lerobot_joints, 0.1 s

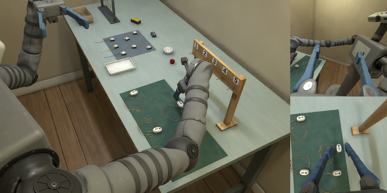R joints 63 9 -52 56 -143 89 -68, 718 -4 83, 22 42 -88, 95 -28 11, 42. L joints 35 35 16 117 -83 115 -56, 353 212 466, -16 -99 -7, -98 15 11, 124. Camera 41 -497 870, 48 53 -70, 73 -68 -1
{"right_j1.pos": 63.3, "right_j2.pos": 9.2, "right_j3.pos": -51.7, "right_j4.pos": 56.1, "right_j5.pos": -143.4, "right_j6.pos": 88.6, "right_j7.pos": -67.8, "right_grip.pos": 34, "left_j1.pos": 34.8, "left_j2.pos": 35.2, "left_j3.pos": 15.9, "left_j4.pos": 117.2, "left_j5.pos": -83.2, "left_j6.pos": 114.7, "left_j7.pos": -56.4, "left_grip.pos": 100}

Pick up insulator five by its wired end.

{"right_j1.pos": 63.0, "right_j2.pos": 6.9, "right_j3.pos": -51.5, "right_j4.pos": 51.7, "right_j5.pos": -143.1, "right_j6.pos": 85.9, "right_j7.pos": -68.9, "right_grip.pos": 30, "left_j1.pos": 34.8, "left_j2.pos": 35.2, "left_j3.pos": 15.9, "left_j4.pos": 117.2, "left_j5.pos": -83.2, "left_j6.pos": 114.7, "left_j7.pos": -56.4, "left_grip.pos": 100}
